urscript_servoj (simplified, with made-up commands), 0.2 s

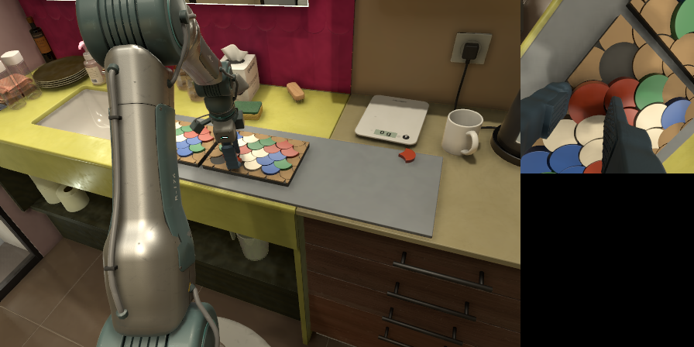R joints -20 33 101 1 34 85, 595 213 873, 18 8 -98, 89 40 20, 38. Torso joints 109. Base. Camera -75 -242 1500, 65 37 -67, 40 -91 -12
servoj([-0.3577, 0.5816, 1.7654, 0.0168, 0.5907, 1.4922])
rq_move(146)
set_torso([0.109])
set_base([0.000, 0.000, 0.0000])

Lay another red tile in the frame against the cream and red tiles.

servoj([-0.3576, 0.5810, 1.7661, 0.0172, 0.5915, 1.4908])
rq_move(164)
set_base([0.000, 0.000, 0.0001])
